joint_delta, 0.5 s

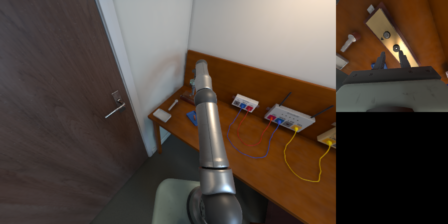R joints -7 67 -22 33 20 83 149, 760 10 874, -2 -1 -100, 43 -90 0, 37. Torso joints 449. Camera 11 158 1459, 66 7 -75, 10 -99 0

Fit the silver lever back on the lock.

R411478481555429501139515 T501
